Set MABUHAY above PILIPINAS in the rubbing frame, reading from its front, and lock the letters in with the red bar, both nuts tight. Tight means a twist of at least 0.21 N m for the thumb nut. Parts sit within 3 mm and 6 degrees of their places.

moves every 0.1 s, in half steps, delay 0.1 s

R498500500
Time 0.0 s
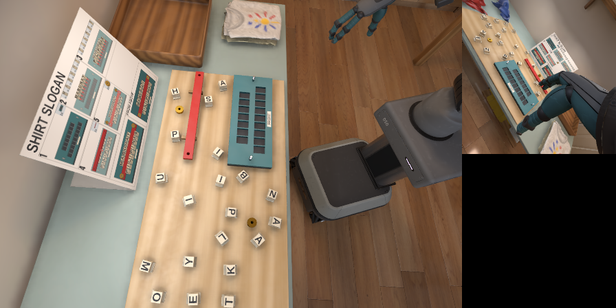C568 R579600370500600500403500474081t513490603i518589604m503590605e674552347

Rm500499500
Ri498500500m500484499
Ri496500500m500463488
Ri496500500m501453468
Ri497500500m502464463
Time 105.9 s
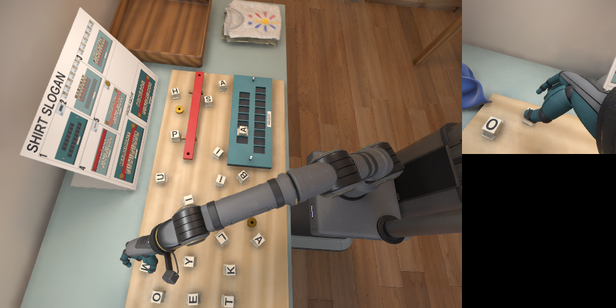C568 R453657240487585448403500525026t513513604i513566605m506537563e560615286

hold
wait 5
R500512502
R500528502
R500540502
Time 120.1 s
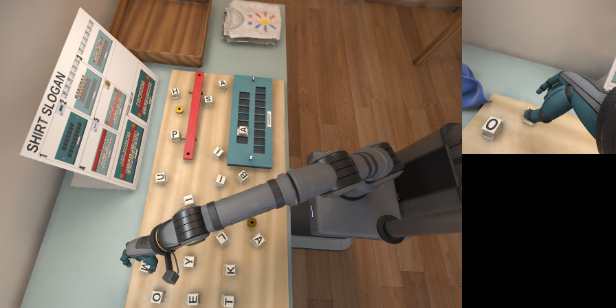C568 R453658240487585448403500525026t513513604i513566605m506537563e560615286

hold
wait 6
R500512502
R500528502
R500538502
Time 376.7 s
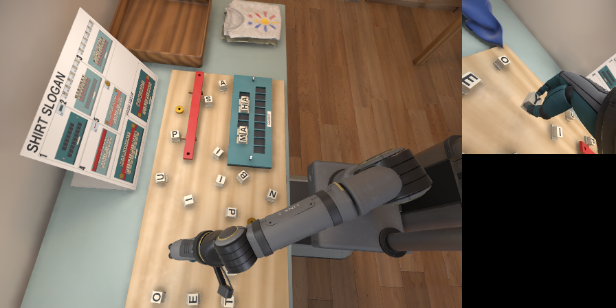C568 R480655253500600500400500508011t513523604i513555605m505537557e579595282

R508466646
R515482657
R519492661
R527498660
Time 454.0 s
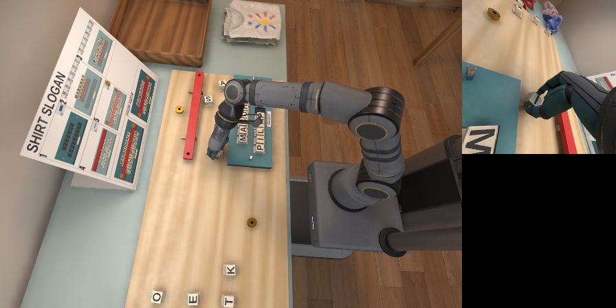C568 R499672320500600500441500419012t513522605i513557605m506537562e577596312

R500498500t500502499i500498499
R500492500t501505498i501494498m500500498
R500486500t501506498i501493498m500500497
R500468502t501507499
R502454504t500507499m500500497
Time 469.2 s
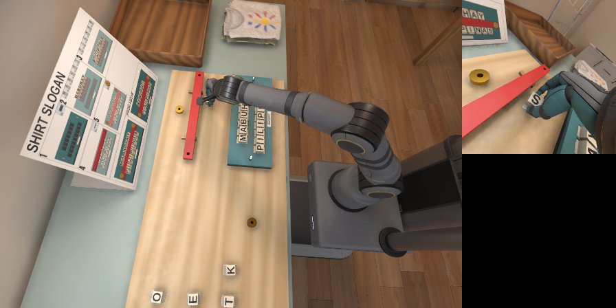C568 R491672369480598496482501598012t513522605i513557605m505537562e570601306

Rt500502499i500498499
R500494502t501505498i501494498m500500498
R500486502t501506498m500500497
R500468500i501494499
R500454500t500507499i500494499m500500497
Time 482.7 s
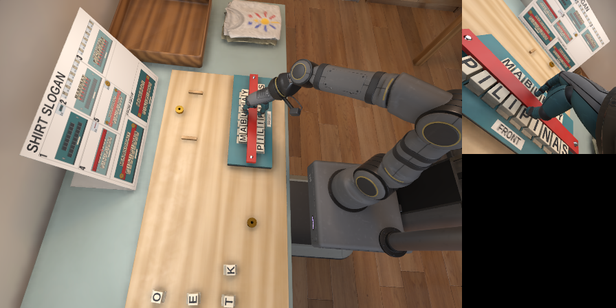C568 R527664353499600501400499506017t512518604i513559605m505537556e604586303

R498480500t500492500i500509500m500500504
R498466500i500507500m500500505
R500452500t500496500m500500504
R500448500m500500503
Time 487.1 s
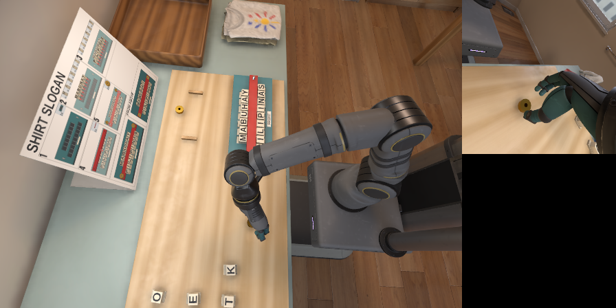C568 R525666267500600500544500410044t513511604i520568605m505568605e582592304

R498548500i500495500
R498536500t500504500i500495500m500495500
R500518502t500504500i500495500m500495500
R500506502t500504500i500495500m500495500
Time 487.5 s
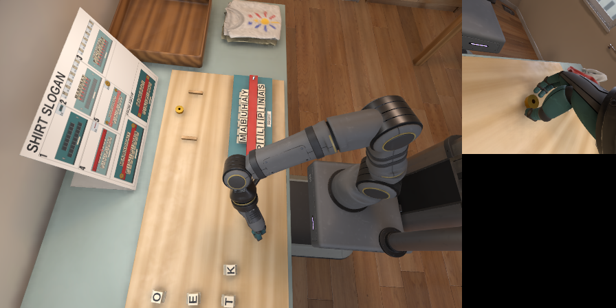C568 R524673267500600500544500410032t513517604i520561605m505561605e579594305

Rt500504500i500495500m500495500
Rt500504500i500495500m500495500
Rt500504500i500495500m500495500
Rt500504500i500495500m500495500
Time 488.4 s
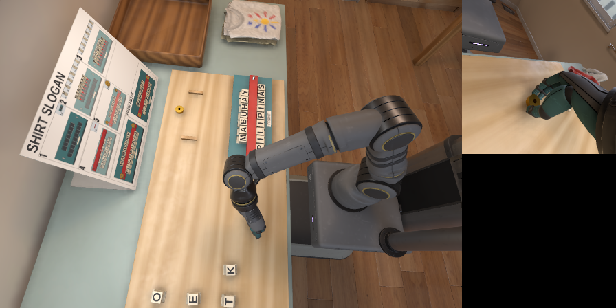C568 R524672267500600500544500410021t513521605i520555606m505555605e580593305

R500454502
R500440502t501508498m500495498
R500434502
R500432502
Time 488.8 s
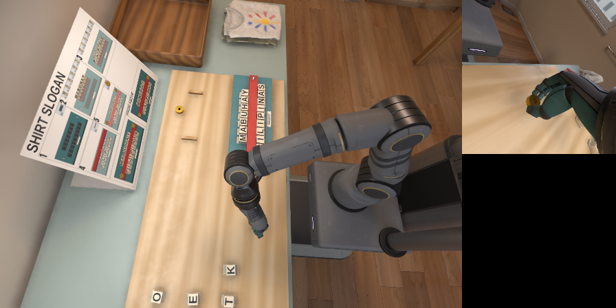C568 R524663267500600500544500410021t513521605i520555606m505555605e583592304

R500434502
R500454500
hold
hold
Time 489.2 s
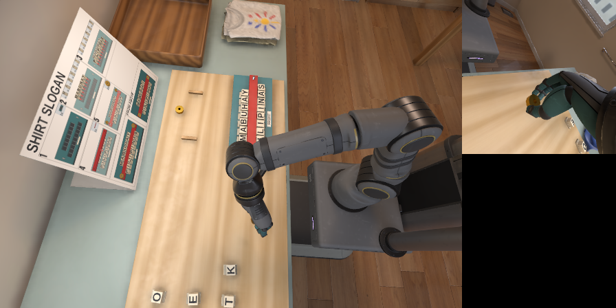C568 R525654267500600500544500410021t513521605i520555606m505555605e585590303

R498500502
hold
B500499500
B500492500
B500480500
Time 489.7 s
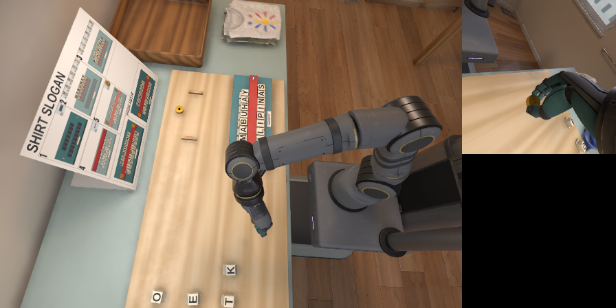C568 R524654268500600500544500410021t513521604i520555606m505555605e585591304

B500465499
B500452499
B500443499
B500438499
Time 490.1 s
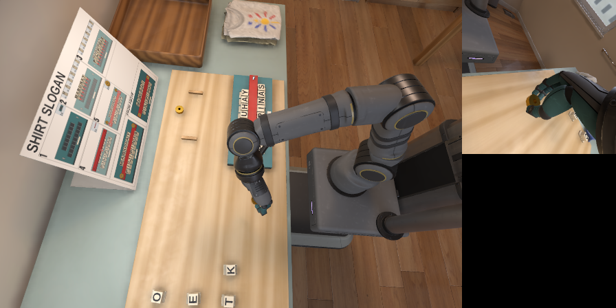C568 R526654286500600500544500410021t513521604i520555606m505555605e587591322

B500438499
B500441500
B500448500
B500459499
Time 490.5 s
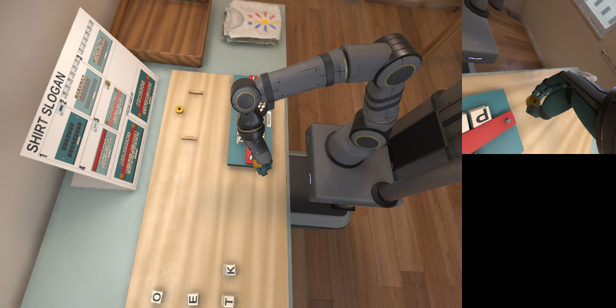C568 R527654311500600499544500410021t513521604i520555606m505555605e588591346

B500473499
hold
hold
hold
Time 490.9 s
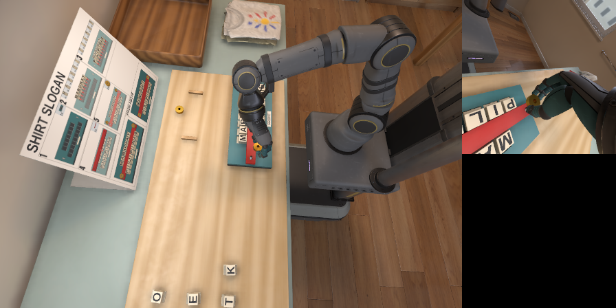C568 R528654318500600499544500410021t513521604i520555606m505555605e589591353

hold
hold
R498500500500488500500
R496500498500474500500
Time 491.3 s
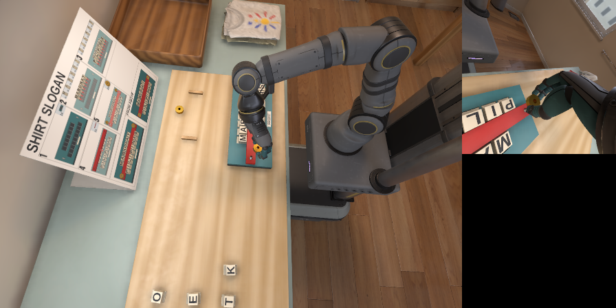C568 R528654318500600500545500411021t513521604i520555606m505555605e588591353

R494500497500454500500
R491500495500436500500
R489500495500416500500
R487500493500404500500
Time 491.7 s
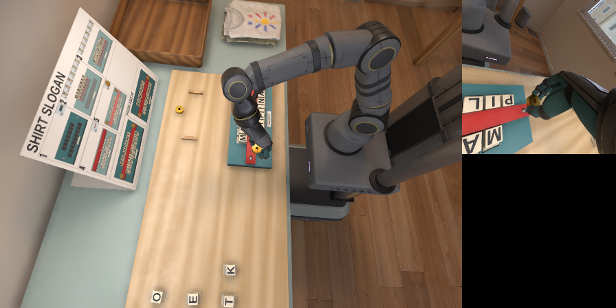C568 R527654317500600500574500433021t513521604i520555606m505555605e579596353

R487504493500406500500
R489510493500416500500
R493520495500436500500
R496524496500454500500
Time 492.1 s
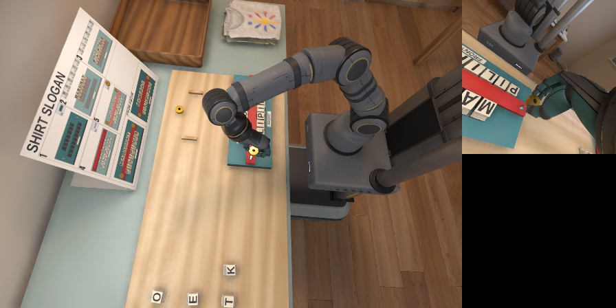C568 R525656315500600499598500480021t513521604i520555606m505555605e569603349

R498518500502474500500
hold
hold
hold
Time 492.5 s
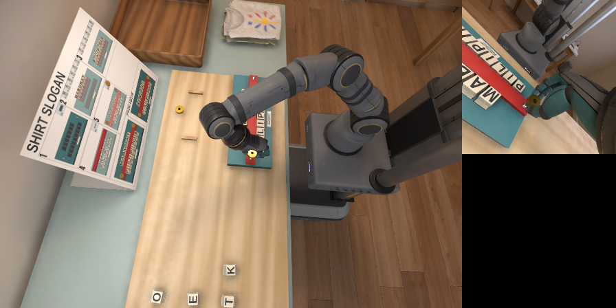C568 R524659315500600500600500491021t513521604i520555606m505555605e568605348

R500500500t499508499
R502504500502500498500
R502510500
R502512500502500498500
R500512500
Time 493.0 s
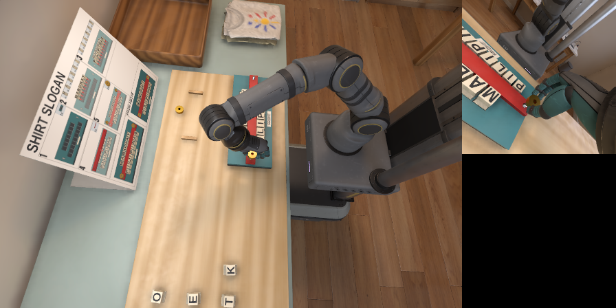C568 R525660315501600501600499491021t512521605i520554606m505555605e567605348

R500512502
R500512502
R500514502t501508498
R500514502
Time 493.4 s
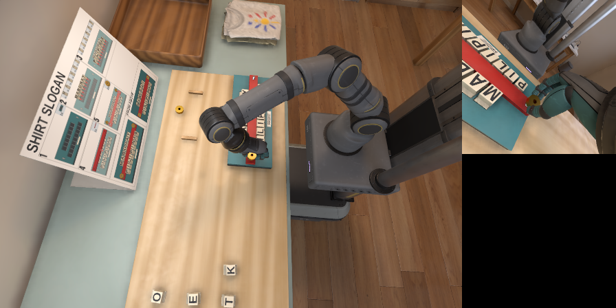C568 R525662315502600501600499491021t512521605i520554606m505555605e567605348

R500512502
R500508502
hold
R500500500
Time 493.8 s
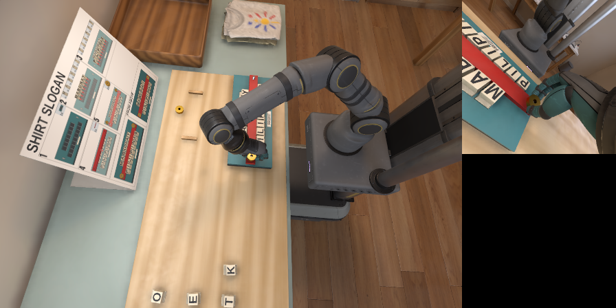C568 R525664315502600501600499491021t513521605i520554606m505555605e566606348

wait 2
Rt501510498
Re504494485
Re509490473
Re510488467
R500500500500502500500
R500500500498508502500
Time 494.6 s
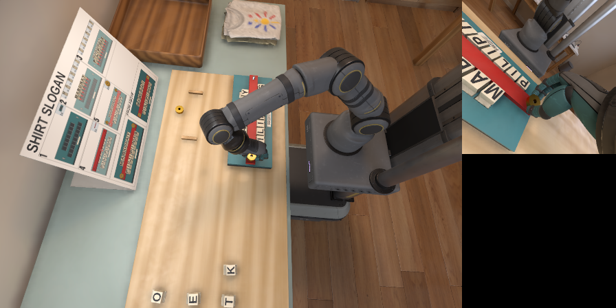C568 R525664315502600501600499491021t513521605i520554606m505555605e568604344

R500500502496520504500
R500500502496540502500
R500500500498560500500
R500502500500588500500
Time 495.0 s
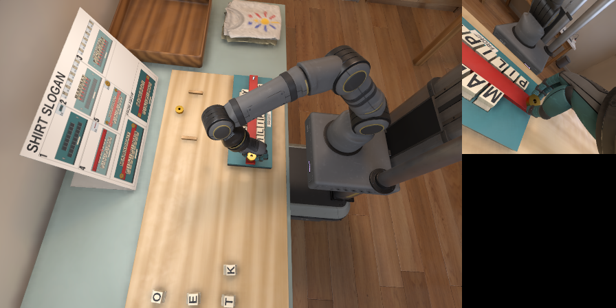C568 R525664315500600500598500480021t513521605i520554606m505555605e570603345

R500500500500610500500
R500500500500624500500
R500500500500628500500
R500500500500628500500
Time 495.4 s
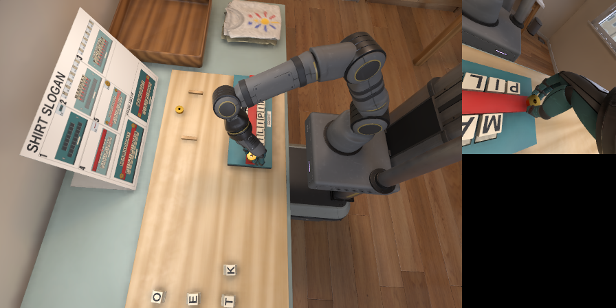C568 R525664315500600500560500420021t513521605i520554606m505555605e581594350

R500500500498626500500
R498500502498626500500
R498500502498626500500
R500502502500628500500
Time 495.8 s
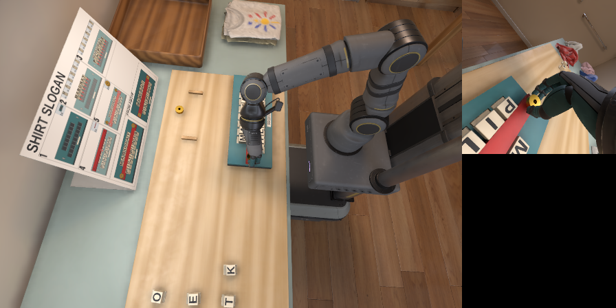C568 R524664315500600500495500400021t512521605i520554606m505555605e595588348

R500502502500626500500
R500502502500616500500
R500500502500606500500t503509498
R500500502500598500500
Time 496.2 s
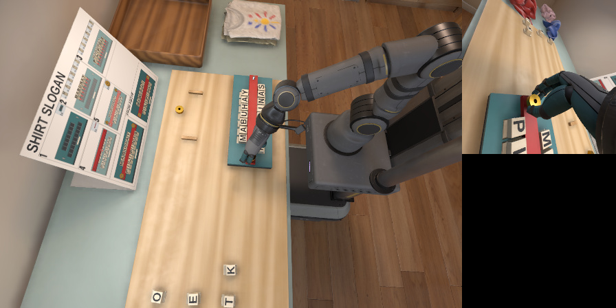C568 R524664315500600499421500439021t512522605i520555606m505556605e615585342

R500500502500594500500
R500500500502594500500i499494498m500494498e528510441
R500500500502600500500
R500498500502608500500
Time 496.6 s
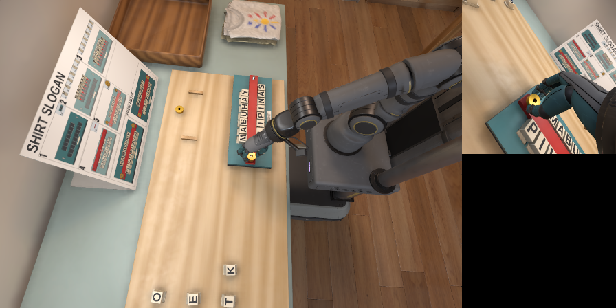C568 R524664315500600499400500494021t514522605i520555606m505556605e621587333

R500500502502616500500
R500500502502622498500
R500502502502628498500
R500502500502628498500
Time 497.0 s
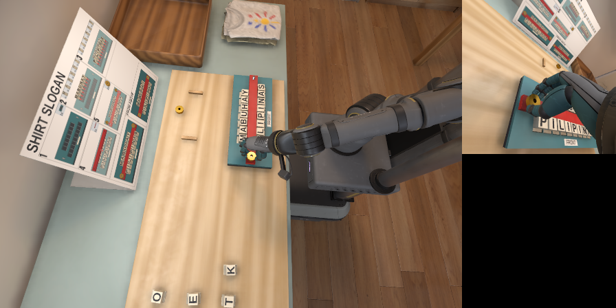C568 R524664315500600499422501562021t514522605i520555605m505555605e620595311

R502502500502628500500e424574410
R502502500500626500500
R502502502500628500500
R500502500498628498500
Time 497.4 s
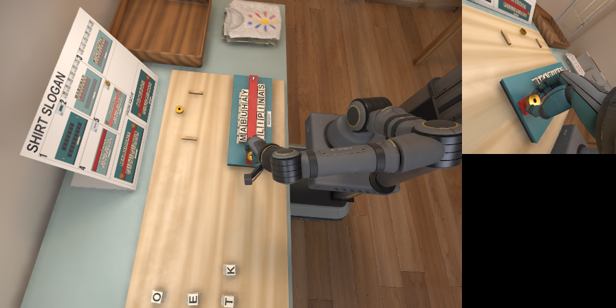C568 R524664315499600500490500600021t514522605i520555605m505555605e605608296

R500500500498628498500
R500500500498620498500
R500500502500602498500
R500500502500576498500t499509498e442518520
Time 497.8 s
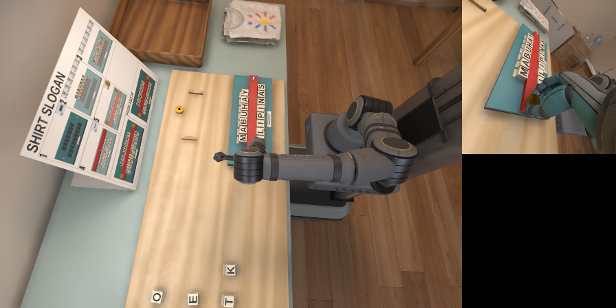C568 R525664315499600500556500583021t514522605i520555605m505555605e591616295

R500500502500544500500
hold
R500500500498504500500
hold
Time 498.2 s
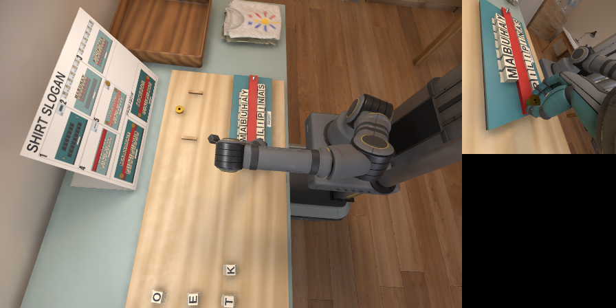C568 R525664315500600500581500558021t513521605i520554605m505555605e583619298

hold
R500500500500492502500t500506499i500497500m500497500
R498500500500484502500t500501500i500499500m500499500
R498500500500464502500t500499500i500501500m500501500
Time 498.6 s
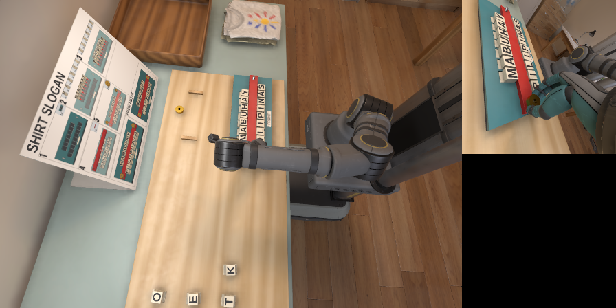C568 R525664315501600500581500559021t513521605i520554605m505555605e583619298

R498500500498442500500t500498500i500501500m500501500
R500498500498410500500t500498500i500502500m500502500
R500496502498386500500t500497500i500502500m500503500e593454488
R500496502500372502500t500497500i500504500m500504500
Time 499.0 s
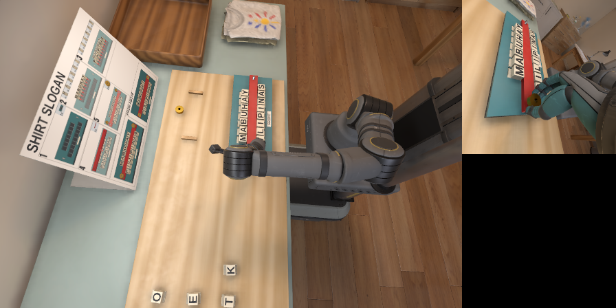C568 R524665315500600499559500581025t513519605i521556606m505556606e589617295

R500496502500368502500
R500496502500368502500e613428540
R500496502500366502500t499500500
R500498502500366502500m500501500
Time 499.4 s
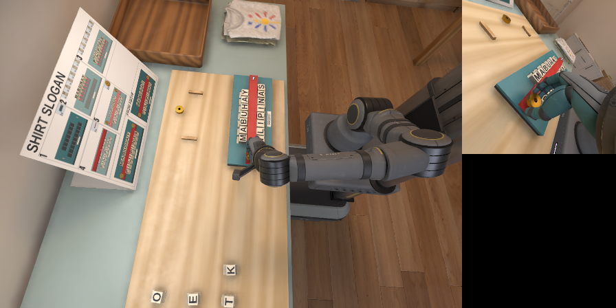C568 R524665315500600499485501599031t513516605i521560606m505560606e608606298

R500498502502366502500
R500500500500368502500t500501500
R500502500500370502500
R500504500500378500500i499501500
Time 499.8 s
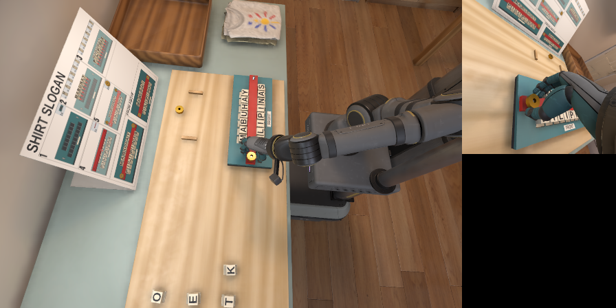C568 R524664315500600499412500547031t513517605i521560606m506561606e622589323

R500506502500390500500
R498504504500404500500
R498502504500416500500
R498500504500418500500
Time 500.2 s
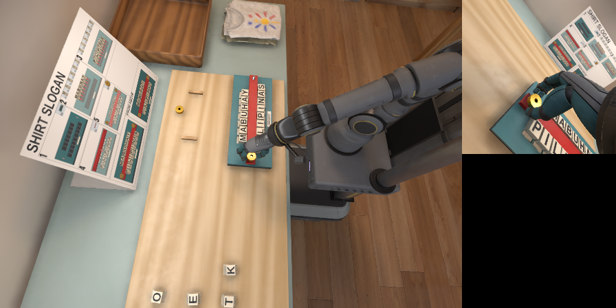C568 R525665315500600499402500482031t513517605i520561606m506561606e619585340

R498500502500414500500
R498500502500402502500
R496498502500388502500
R496498500498376502500
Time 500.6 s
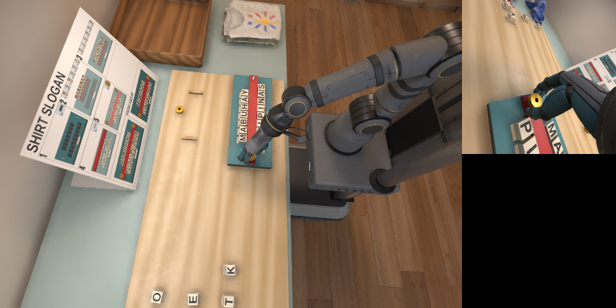C568 R525665315501600500426501433031t513517605i520561606m506561606e610585345

R496498500498370500500
R498500502498368500500
R500500504500368500500
R500500504500368500500
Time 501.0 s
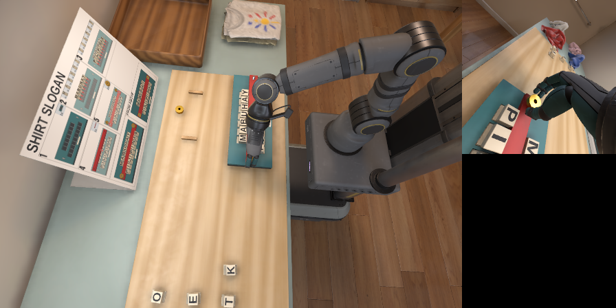C568 R524665315500600500497500400031t513517605i520561606m505561606e592589346

R500500502500370500500
R498500502500370500500
R498500500500370500500
R498500500500370500500
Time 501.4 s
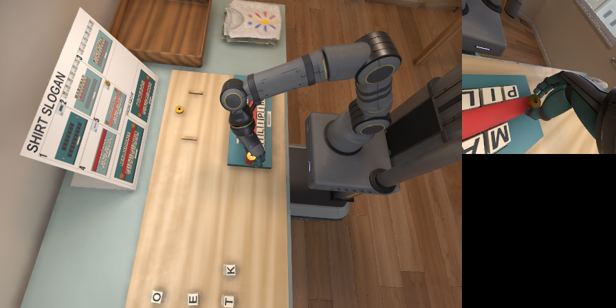C568 R524665315500600499571500429031t513517605i520561606m505561606e576597344

R500500500502374500500
R500498502502390500500
R500498500502414500500
R500498502500448500500
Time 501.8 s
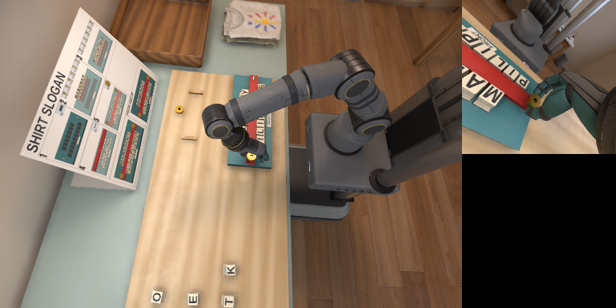C568 R524665315500600499600500496031t513517605i520561606m505561606e570603339

hold
hold
hold
Rt500504500i500496500m500497500
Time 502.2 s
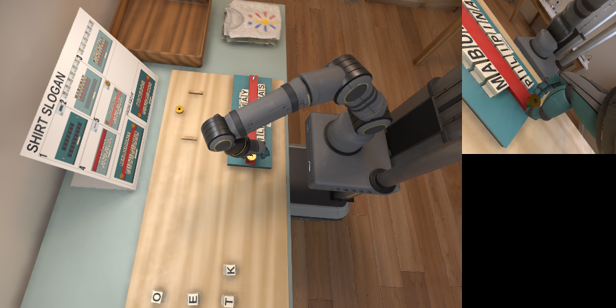C568 R524665315501600499599500512031t513517605i520561606m506561606e569603338

R500500500500502502500t500506500i500494500m500494500
R500500500500504502500t500506500i500494500
R500498500500506500500t500501500i500493500m500494500
R500498502500508500500i500498500m500494500
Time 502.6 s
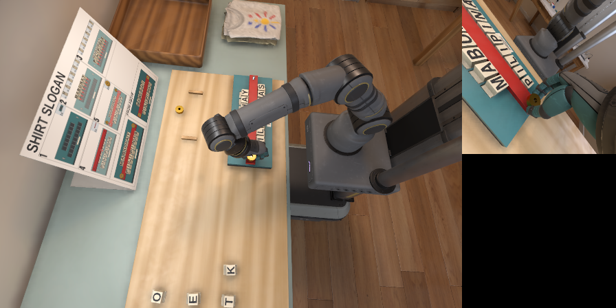C568 R524665315500600499600500510023t513520605i520556606m506556606e570603338

R500500502500514500500t500505499i500497499m500498499
R498500502500532500500t501510498i500496498m500498498
R498500502500554500500t501512497i500495498m500497497
R500500502500582500500
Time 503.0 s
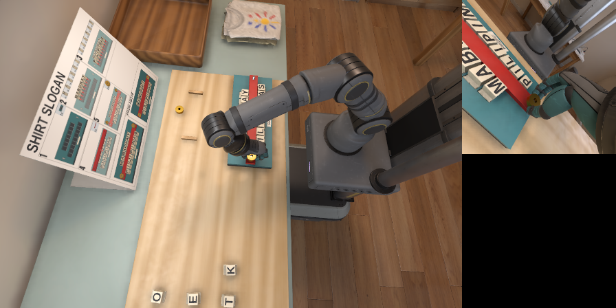C568 R524665315500600500600500497022t512521605i520555606m506555605e570603339

R500498502500604500500t502509498i499495499m499495499
R500498502500618498500t502507499i499496499m499496499
R500498502498624500500
R500498502498624500500t502509498
